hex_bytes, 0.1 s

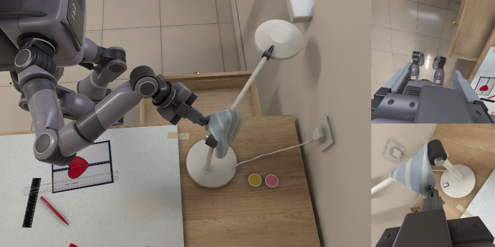R 34 818 350, 66 73 -16, -62 41 -67, 2. L -120 722 795, 0 100 0, 6 0 -100, 94. Camera 1186, -1 92 38, 100 1 0

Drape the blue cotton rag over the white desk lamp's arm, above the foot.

800800800800800800FFF800800800800800800000
